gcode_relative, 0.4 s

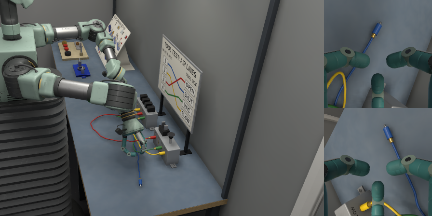R 462 -344 94, 16 -63 -76, -17 74 -65, 26, tips 0 -21 132, 18 10 133, -18 10 133. L 511 187 95, 25 58 -77, 31 71 63, 26, tips 0 21 132, 18 -10 132, -18 -11 132. Base. Camera 102 -1358 974, 34 79 -52, 94 -34 9

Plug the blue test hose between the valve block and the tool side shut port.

T1 G91 G1 X-6.3 Y-27.1 Z-33.5 A0.4 B1.0 C-19.3 S25.7
T2 G91 G1 X11.7 Y28.9 Z-33.4 A0.1 B-0.6 C15.4 S26.2
